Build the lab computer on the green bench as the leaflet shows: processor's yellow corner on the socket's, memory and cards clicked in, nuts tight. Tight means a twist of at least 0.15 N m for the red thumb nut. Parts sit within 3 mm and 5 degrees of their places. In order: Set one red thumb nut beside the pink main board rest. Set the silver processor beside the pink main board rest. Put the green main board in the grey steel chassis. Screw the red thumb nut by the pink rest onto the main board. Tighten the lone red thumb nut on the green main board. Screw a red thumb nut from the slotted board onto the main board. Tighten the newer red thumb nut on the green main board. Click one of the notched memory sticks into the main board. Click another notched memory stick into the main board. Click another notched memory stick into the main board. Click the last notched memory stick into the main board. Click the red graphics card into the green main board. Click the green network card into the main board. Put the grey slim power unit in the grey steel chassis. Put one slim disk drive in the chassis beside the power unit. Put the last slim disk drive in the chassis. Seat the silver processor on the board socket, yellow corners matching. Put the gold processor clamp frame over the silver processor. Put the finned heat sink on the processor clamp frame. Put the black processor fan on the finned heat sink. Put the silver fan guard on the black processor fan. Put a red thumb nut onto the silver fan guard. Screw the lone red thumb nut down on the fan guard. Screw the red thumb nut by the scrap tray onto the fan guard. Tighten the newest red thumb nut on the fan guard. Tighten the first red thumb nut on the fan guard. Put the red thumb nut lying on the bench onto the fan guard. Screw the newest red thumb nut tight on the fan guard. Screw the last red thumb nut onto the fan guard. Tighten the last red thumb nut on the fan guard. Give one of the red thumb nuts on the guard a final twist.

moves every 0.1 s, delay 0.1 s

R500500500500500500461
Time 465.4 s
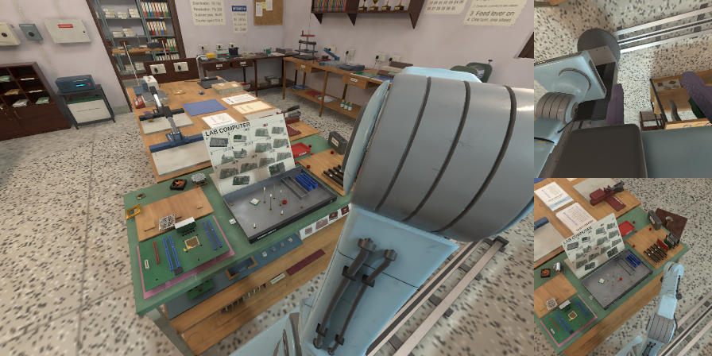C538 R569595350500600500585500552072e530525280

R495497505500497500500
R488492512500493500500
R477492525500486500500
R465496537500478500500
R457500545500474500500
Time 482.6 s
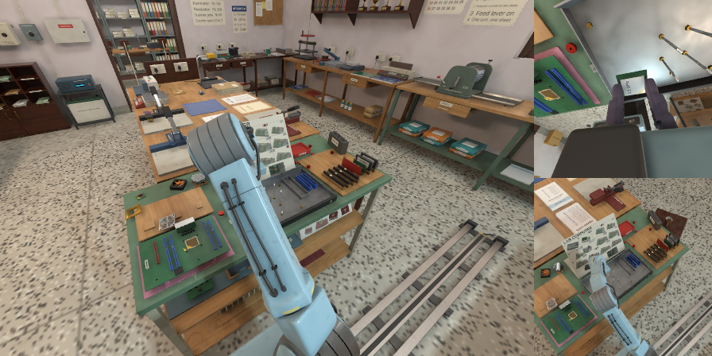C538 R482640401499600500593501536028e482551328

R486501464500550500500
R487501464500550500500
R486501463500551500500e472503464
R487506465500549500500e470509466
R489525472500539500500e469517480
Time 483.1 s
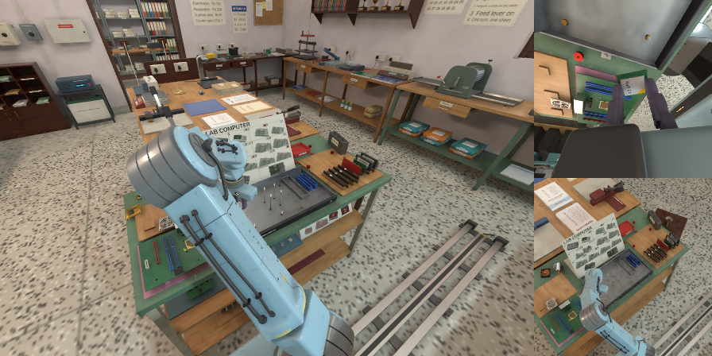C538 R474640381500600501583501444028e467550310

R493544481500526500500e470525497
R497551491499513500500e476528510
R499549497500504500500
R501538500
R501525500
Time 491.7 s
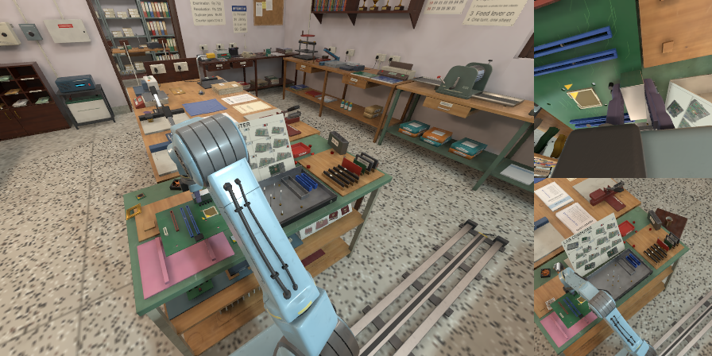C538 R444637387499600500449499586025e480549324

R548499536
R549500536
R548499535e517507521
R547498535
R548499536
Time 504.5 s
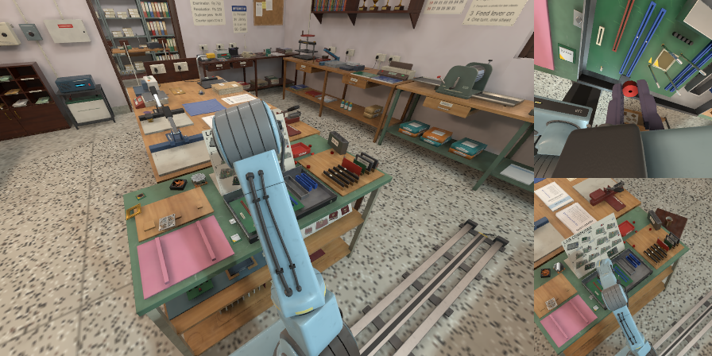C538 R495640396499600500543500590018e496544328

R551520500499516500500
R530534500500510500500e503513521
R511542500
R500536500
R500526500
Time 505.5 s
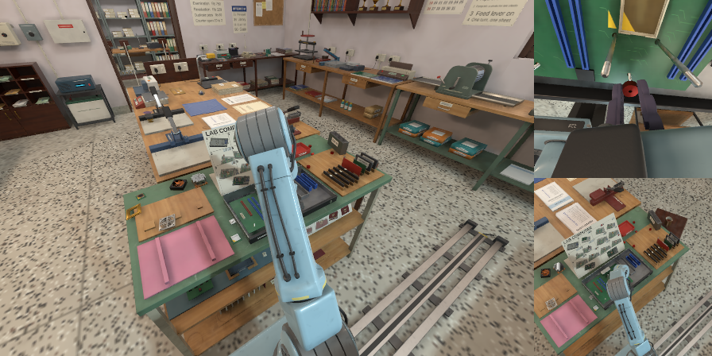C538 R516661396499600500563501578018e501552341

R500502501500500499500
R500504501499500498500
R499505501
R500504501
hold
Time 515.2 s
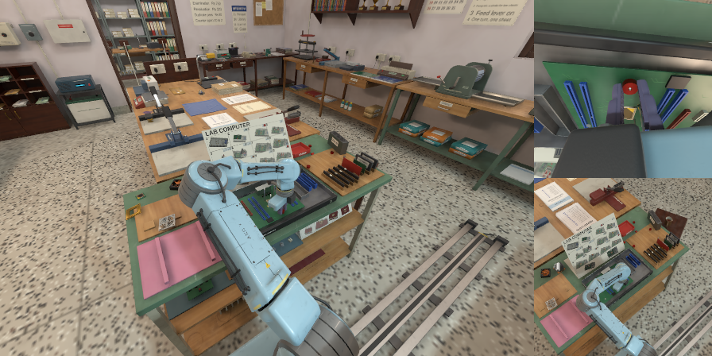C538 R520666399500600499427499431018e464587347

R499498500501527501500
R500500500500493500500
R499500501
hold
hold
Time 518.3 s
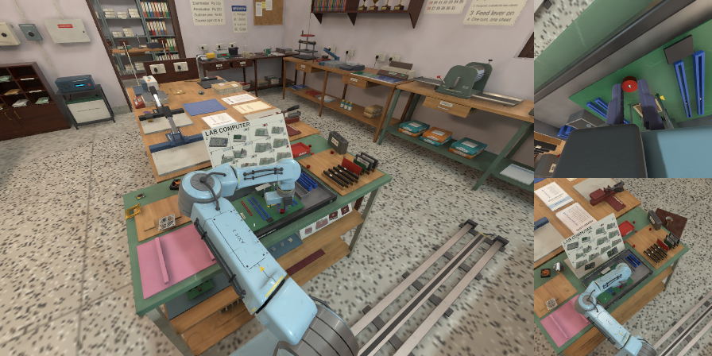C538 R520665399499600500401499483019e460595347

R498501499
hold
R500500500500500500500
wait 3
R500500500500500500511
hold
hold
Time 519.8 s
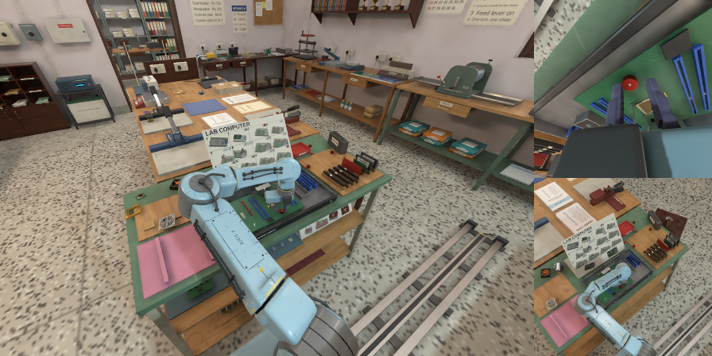C538 R520664398499600500401499487029e460596347

R499468500
R500467500
R500472500
R500478500
R500487500
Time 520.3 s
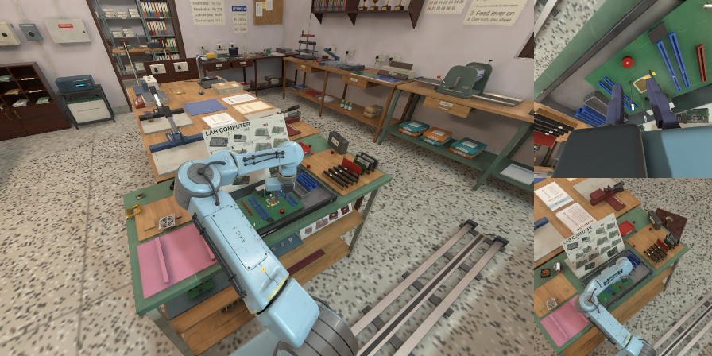C538 R520647398499600500401499487029e462584343

hold
hold
R500500500
hold
B500496500
B500486500
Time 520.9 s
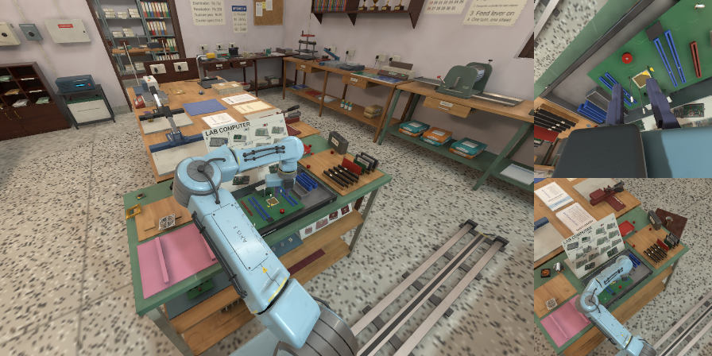C538 R520644398499600500401499487029e463581342

B500475501
B500464501
B500456501
B500449501
B500442501
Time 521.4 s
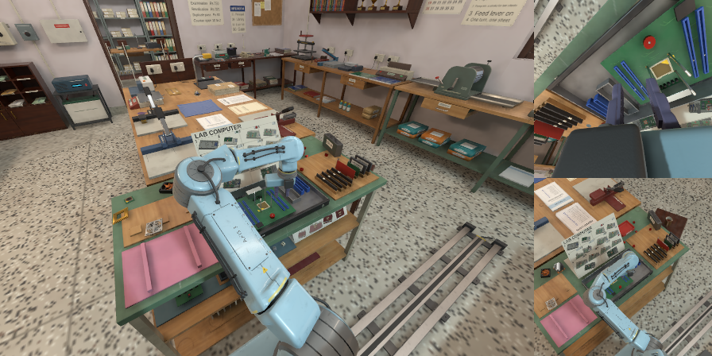C538 R520644398499600500401499487029e463582342

B499438501
B499437501
B500438501
B500440501
B500447501
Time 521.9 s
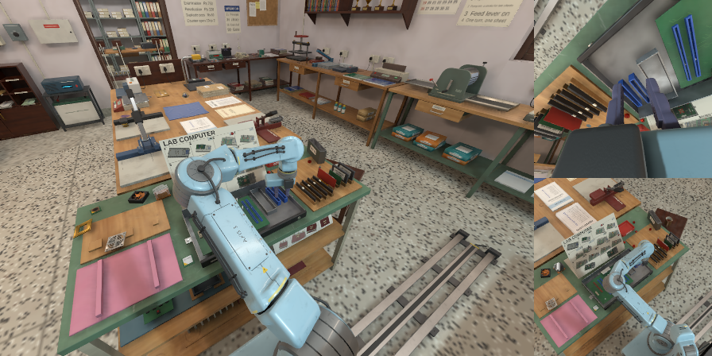C538 R520644398499600500401499487029e463581342

B499454501
B499461501
B500471501
B500481500
B500492500
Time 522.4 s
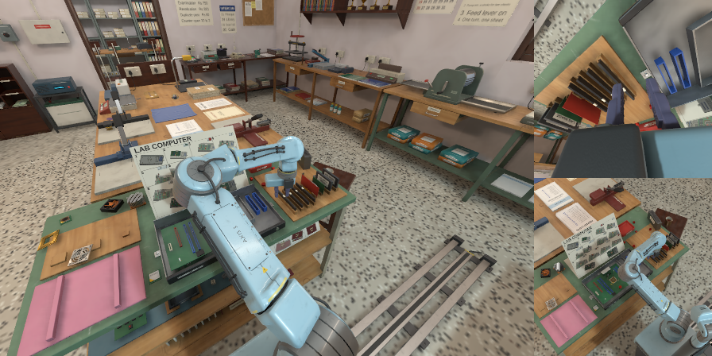C538 R520644398499600500401499487029e463581342

hold
hold
hold
hold
hold
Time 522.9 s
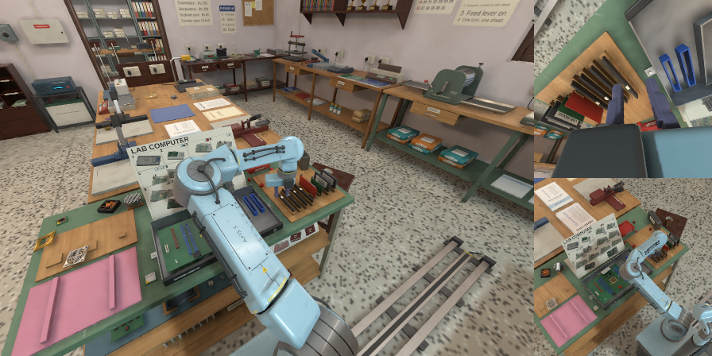C538 R520644398499600500401499487029e463581342

R497495505500492500500
R493491511500482500500
R489493517500470500500
R486498523500460499500
R484500526500455499500
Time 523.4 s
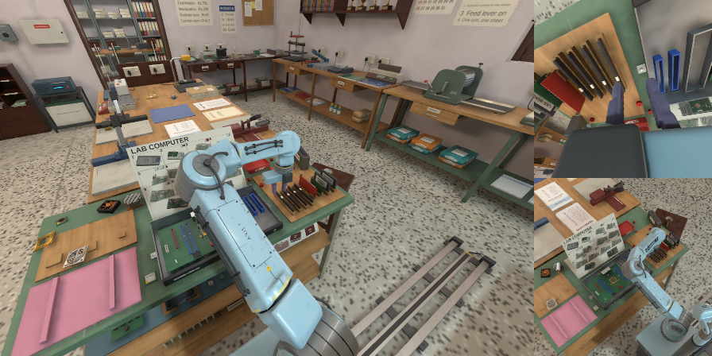C538 R516641404499600500411499454029e465577342

R484500527499455500500
R484500527499455500500e516495509
R484500526500456500500
R483501526500455500500
R484500526499455500500
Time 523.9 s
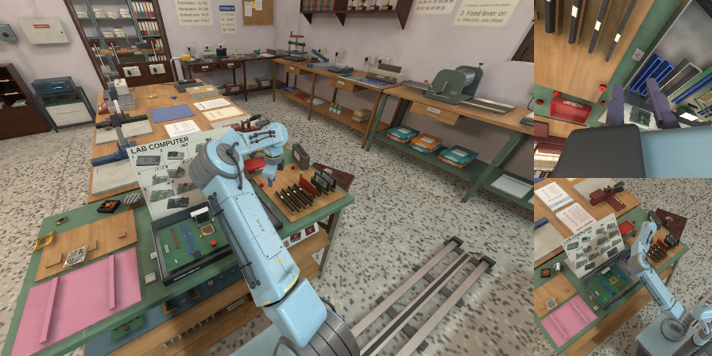C538 R508641419500600499478499403029e475573346

R483500527499454500500
R483501527500455501500
R484501526500455501500e516511517
R484501526499454500500
R483505526499455500500
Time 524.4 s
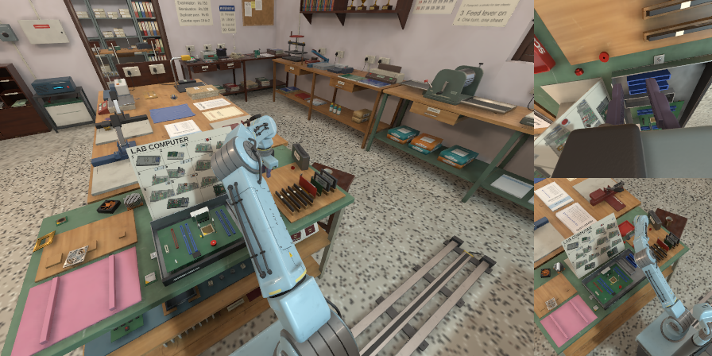C538 R499641433500600498560499420029e485575354

R484511525499457501500
R489525518500469501500
R494536510500483500500
R497534504500493500500
R499524501
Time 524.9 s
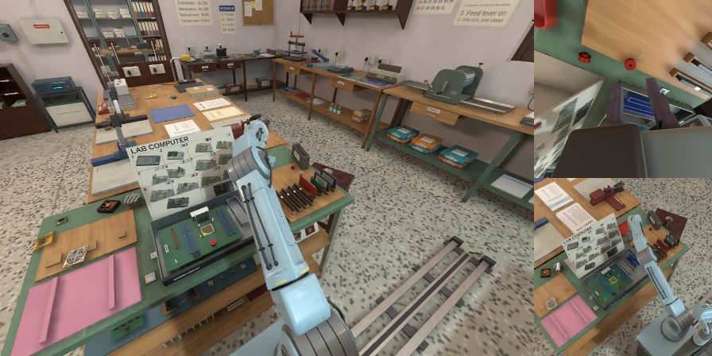C538 R493653443501600497594498466029e491587363

R501512499
hold
hold
hold
R500506500501501500500
R501513499
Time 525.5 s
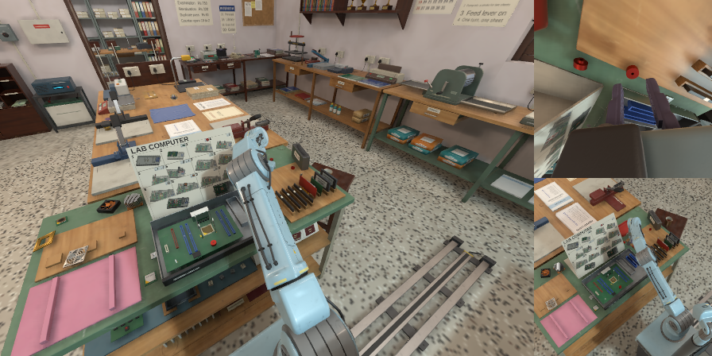C538 R493657443500600498594499466029e491589364

R501519499501501500500
R501520499502501500500
R501515499
R502509499
R502504500
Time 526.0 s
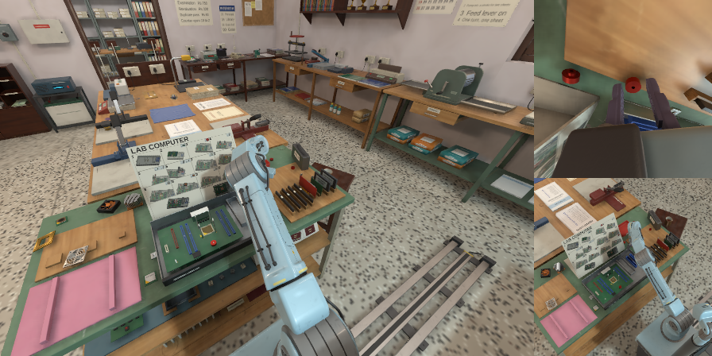C538 R493666442500600500594500465029e489591364

hold
R501500499
hold
R500500500
hold
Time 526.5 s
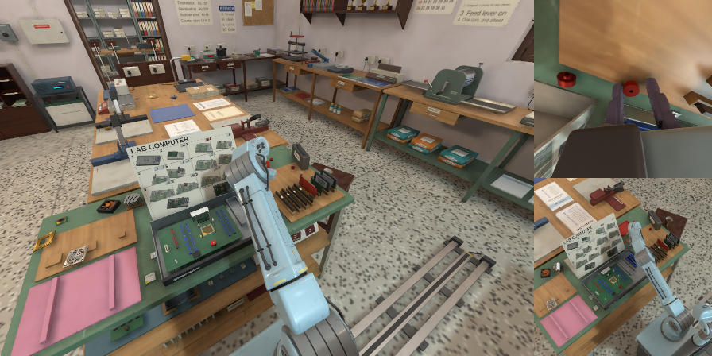C538 R494667442500600500594500465029e489591365

R500500500500500500471
hold
hold
hold
hold
hold
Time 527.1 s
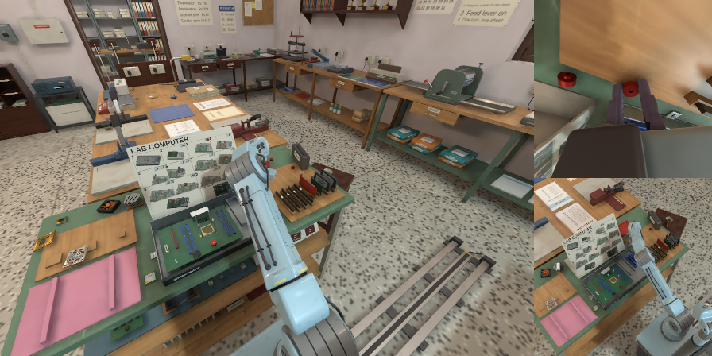C538 R494667442500600500594500465019e489591365

hold
hold
R500487500
R500471500e500488496
R500453500e502482493
R498446498500498500500e505477491
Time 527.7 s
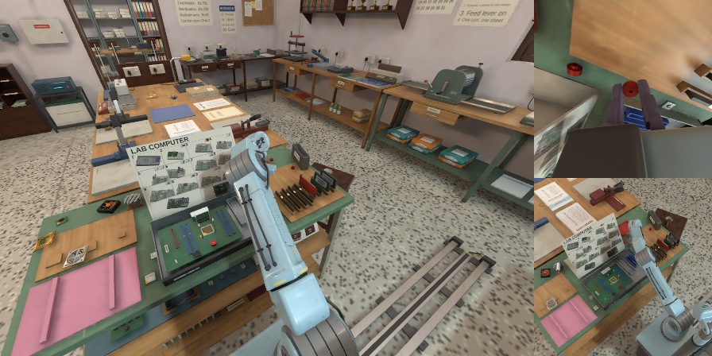C538 R494658442500600500594500465019e489589364

R490452484499487500500e498467482
R480465469499475501500e489459471
R471482456500467500500
R468494449500461500500
R465499447499459500500
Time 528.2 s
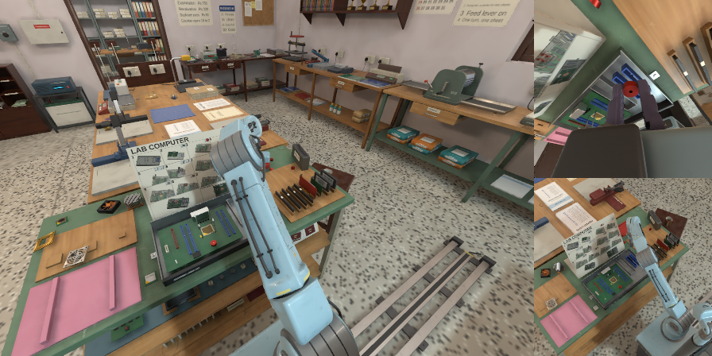C538 R484640427500600501600500506019e486570351

R466500448499460499500
R465501446500458500500
R465500447500458500500
R465500447499458500500
R466500448499460500500
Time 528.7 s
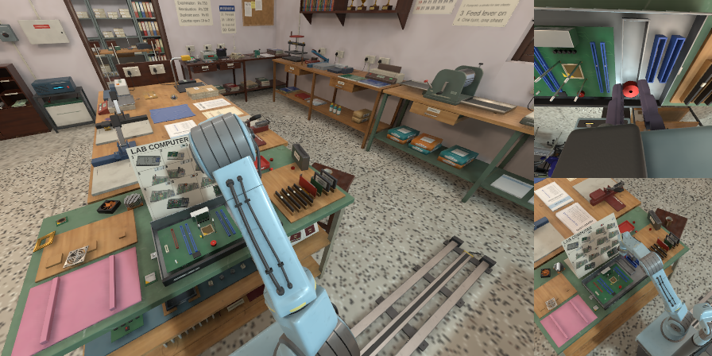C538 R464640398499600501565500576019e483551330

R466499447500459500500
R466499447500459500500
R466500448500460500500e499489475
R466500448500460500500e497491477
R464500446500458500500e498492479
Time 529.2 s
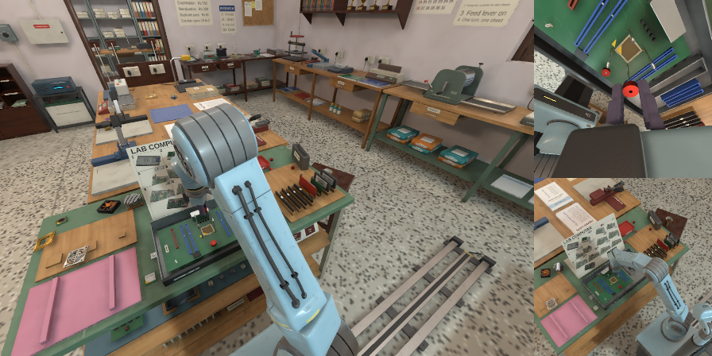C538 R445639369499600500493500600019e484542315

R466502448500459500500e497495483
R469510452500463500500e492500489
R473520459499468500500e487505495
R483534474499480500500
R495542492500494501500
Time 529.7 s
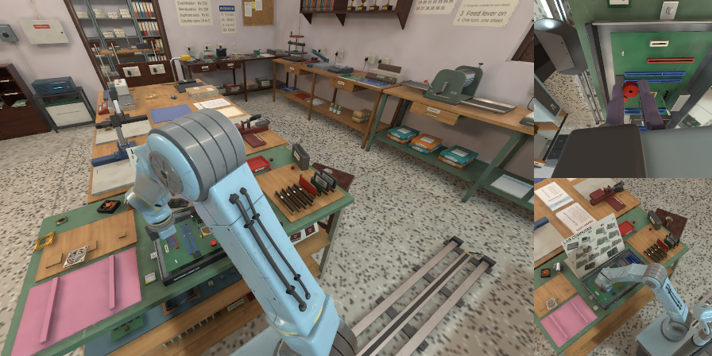C538 R428646343500600500430500571019e480541307

R500537500
R500525501
R501513500
hold
hold
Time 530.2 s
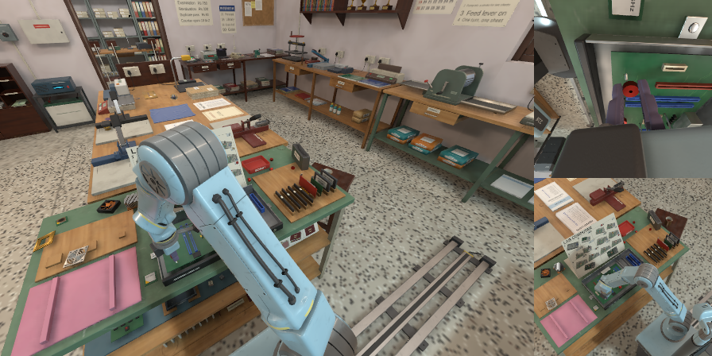C538 R428660342499600500428499570019e473547312

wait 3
R500501500
R501502498
R502504497
R502504497
R502504498
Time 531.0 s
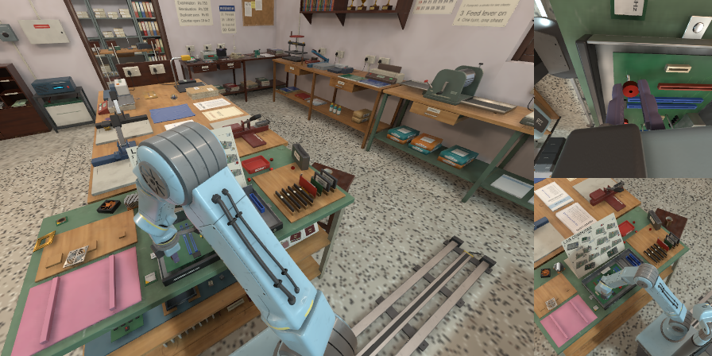C538 R429661342499600500429499570019e472548312

R501503499
R501502501
hold
R500501501
R499502501
R498502500
hold
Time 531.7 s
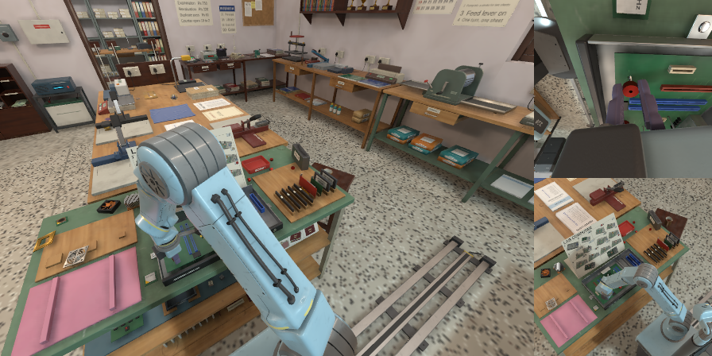C538 R429662341499600500429499570019e472548313

R499503498
R500503498
R501503499
R502503499
R502503500
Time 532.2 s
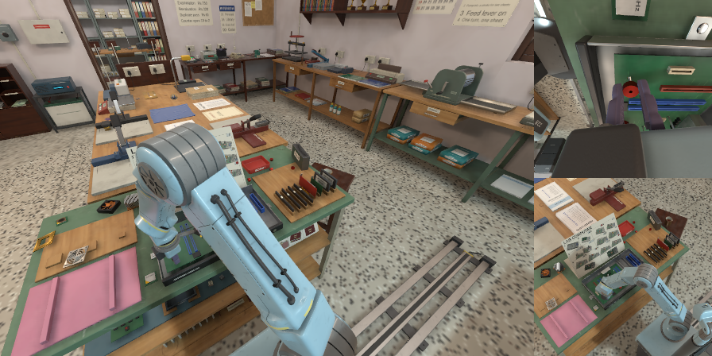C538 R429662341498600501429498570019e472548312

R500503501
hold
R499504501
R499506500
R500508500
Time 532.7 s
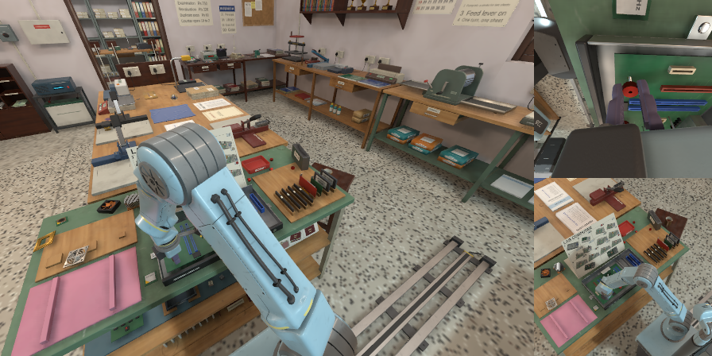C538 R429663341498600500429499570018e472548313

R499500500
hold
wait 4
R500501500
R500502500
R500503499
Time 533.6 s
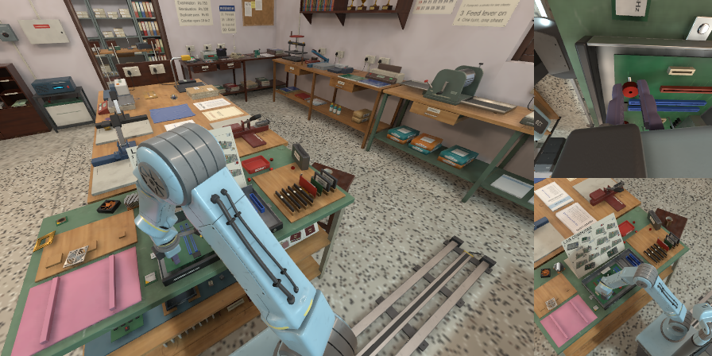C538 R429663341499600500429499570018e472548313

R501503499
R501503500
hold
R501502500
R501502500
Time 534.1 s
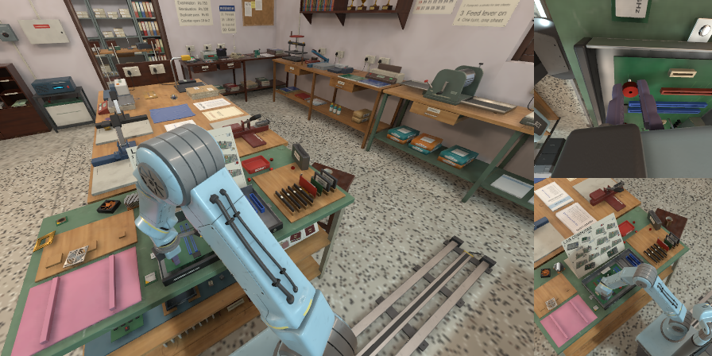C538 R428664341498600500429499570018e471549313

R501502500
R501502500
R501503500
hold
R501502500
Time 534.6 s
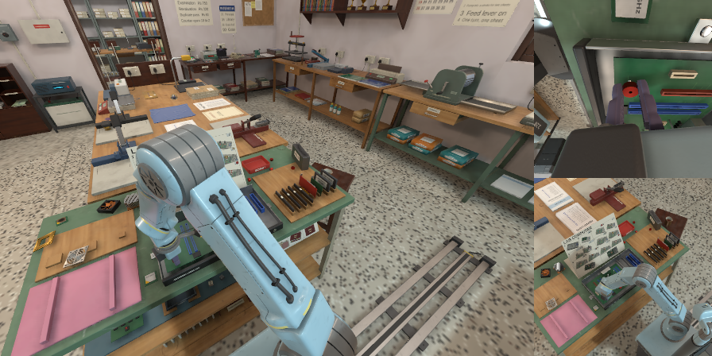C538 R428664341498600500429499570018e471549313

R501502500
R501502500
R501502500
R501503500
hold
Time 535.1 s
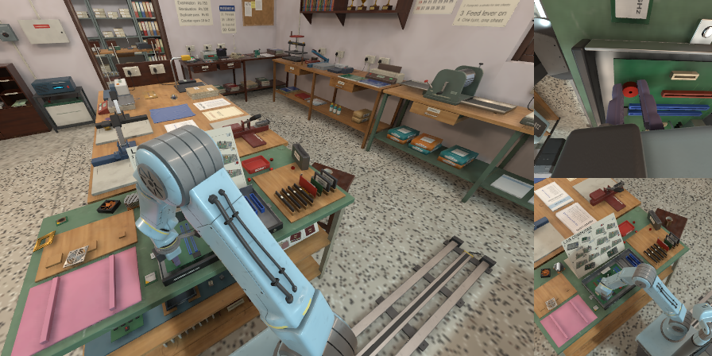C538 R428665341498600500429499570018e471549314

R502501500
R502502500
R502503500
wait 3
R501503500
hold
R500503500500499499500
hold
hold
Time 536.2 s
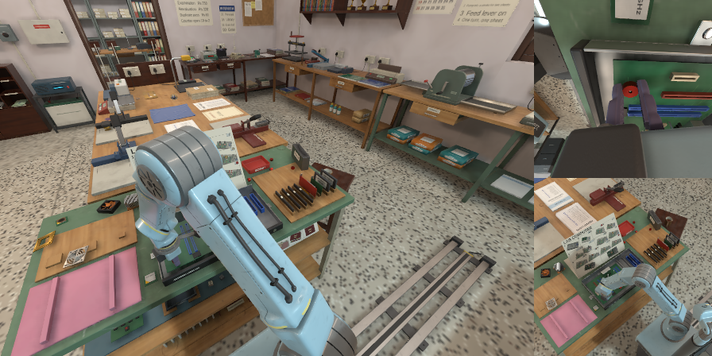C538 R428665341499600500428499569018e470550314

hold
R501503501
R501503500
hold
R501503499499500500500
hold
R500503498
R499503499
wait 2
R499503500
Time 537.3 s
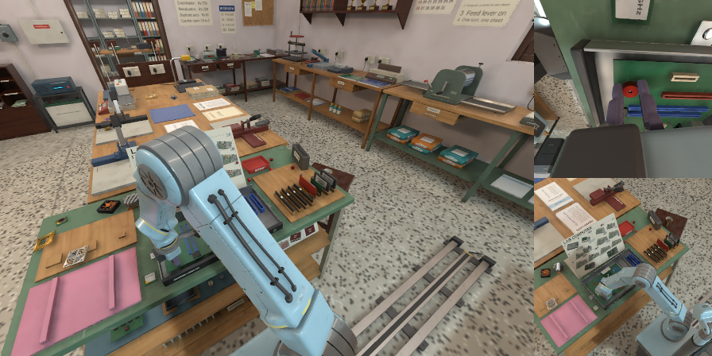C538 R428665341499600500428499569018e470550314

R499503501
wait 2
R500503502
R501503502
R501503501
R502503501
hold
R503503500
R503503499
hold
R503503498
R503503497
hold
R502504496
R501504497
R500503498
R499503499500499499500
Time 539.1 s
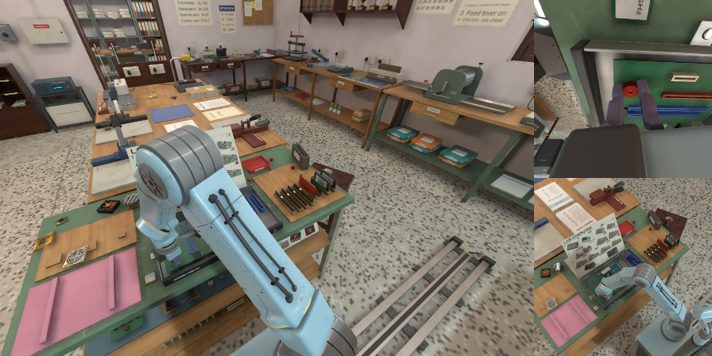C538 R428665341498600500428498569018e470550314

R498504500
R498503501
R498503501499500500500
R499503501
hold
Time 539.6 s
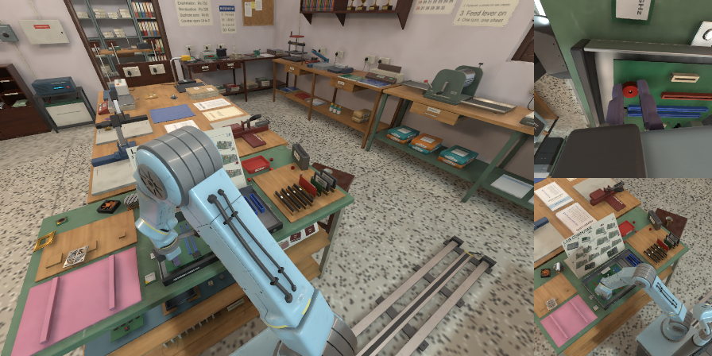C538 R428665341499600500427499569018e470550314

R498503501500501500500
R497503502
hold
R497503503
hold
R499501500500500500500
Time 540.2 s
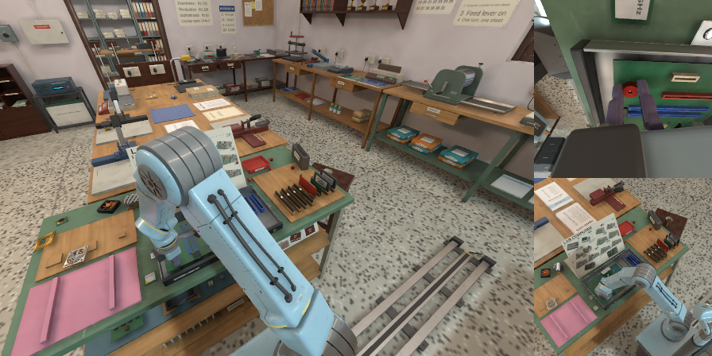C538 R428665341499600499428500570018e470550314

hold
hold
hold
hold
R500500501500500500510
R499500500500501500508
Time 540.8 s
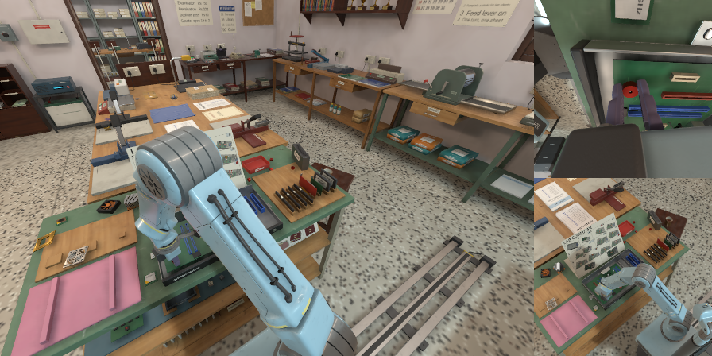C538 R428665341499600500428500569018e470550314

R494499497
R489499495
R486500499
R485500506501499501500
R488500512
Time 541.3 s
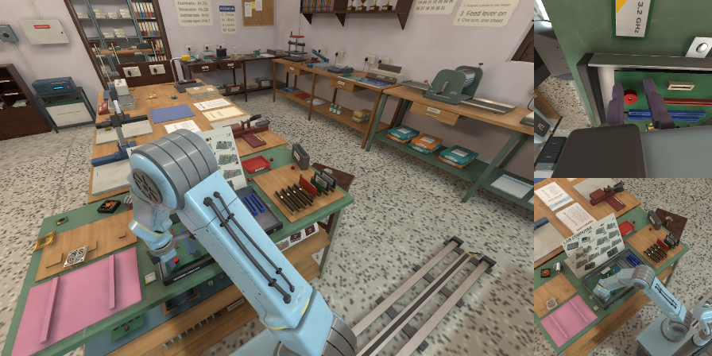C538 R424665340500600499429500570026e468551313

R493500514
R500500514
R507500514
R513500513
R516500514
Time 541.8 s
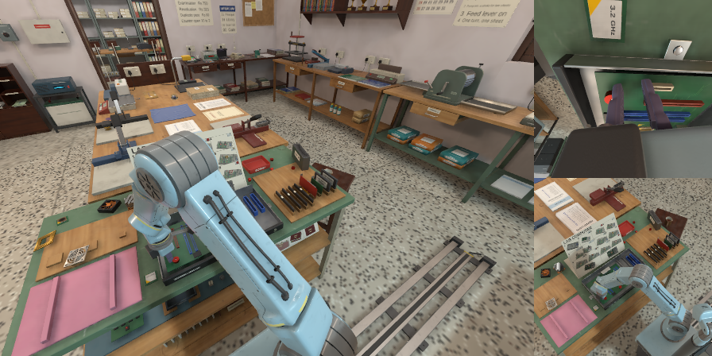C538 R422665345498600499428499569023e468553316

R519500509
R521500502
R520500493
R519500487
R503499483
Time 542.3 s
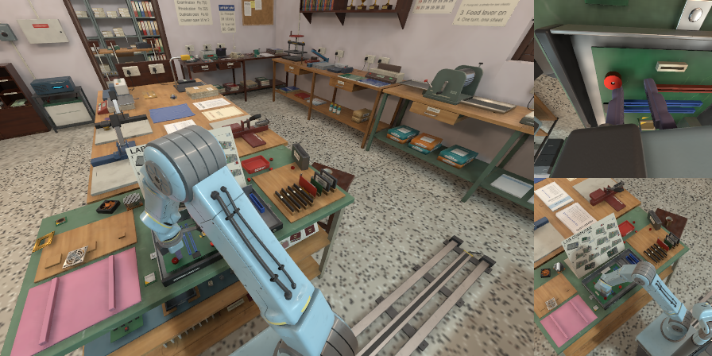C538 R428665346498600501428498569028e471551317

R493499484
R486499486
R484499491
R485499499
R484499506
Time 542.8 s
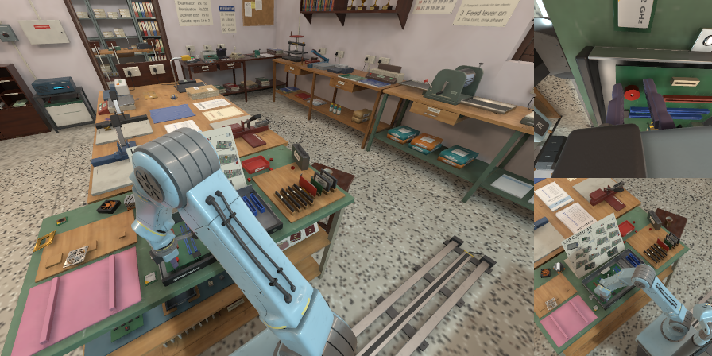C538 R426665339500600499428501570026e469550314

R487499513
R493499513
R500499513
R507499514
R512499514
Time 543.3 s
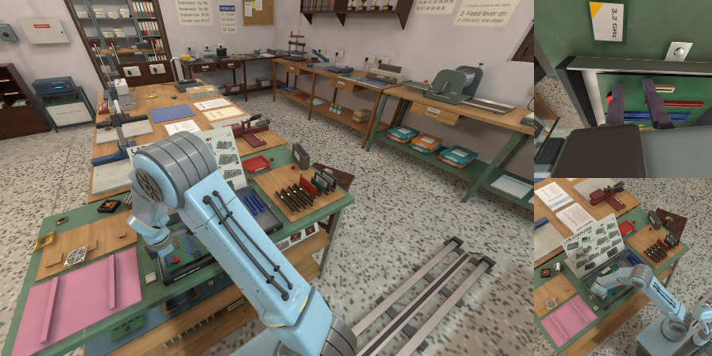C538 R422665344499600499428500569025e468553316

R516499515
R519499509
R521499502
R520500493
R517500486
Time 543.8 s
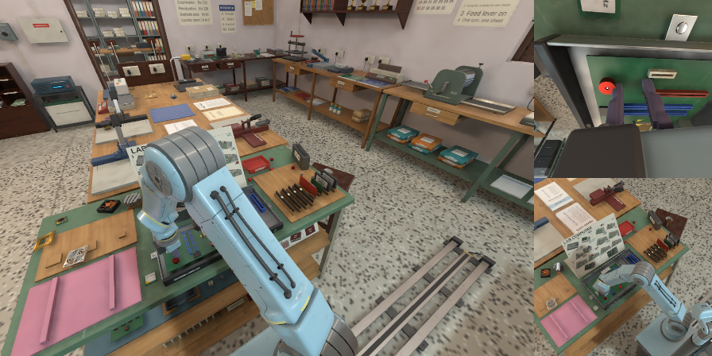C538 R428665348498600501428498570026e471552317

R502499484
R492499485
R486499486
R484499491
R486499499e493503495
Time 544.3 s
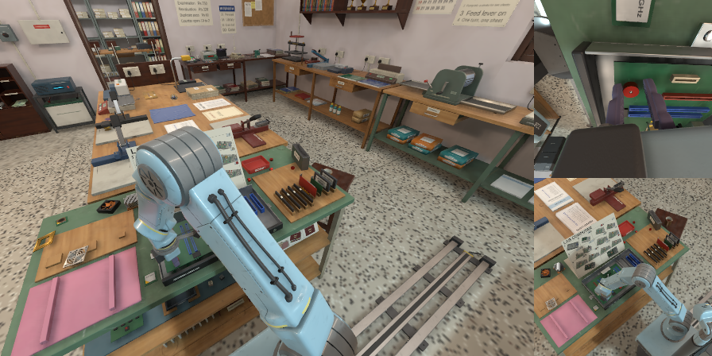C538 R427666340500600500428500570026e470550314

R484499506
R486499512
R492499512
R494499506
R496499499
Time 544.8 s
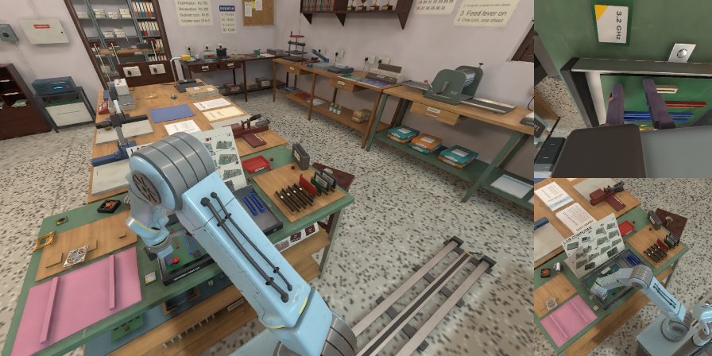C538 R421665343499600500428500570026e467553314

R501500492
R507500489
R511500490
R513500492
R512500499
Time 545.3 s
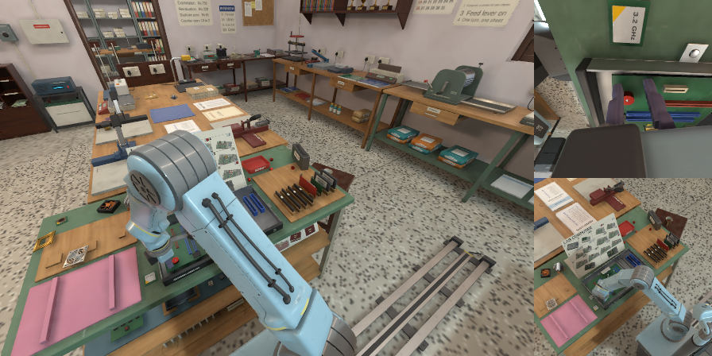C538 R424665339499600500428499570026e468551312

R510500505
R507501507
R504502507
hold
hold
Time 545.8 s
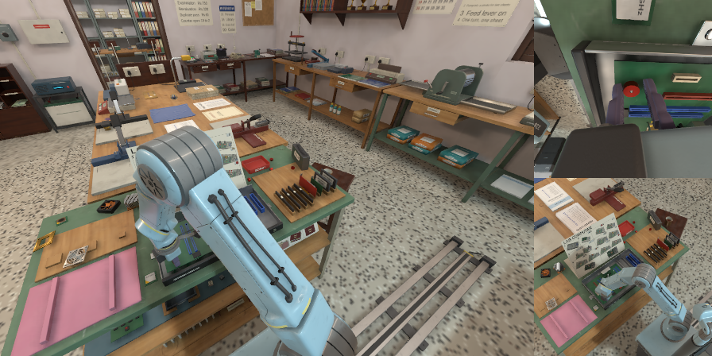C538 R428666341499600500428500570026e470550314

R500500501
hold
R499500501500504500473
R498500500500523501500
R496500500500543501500
R494500499500552500500
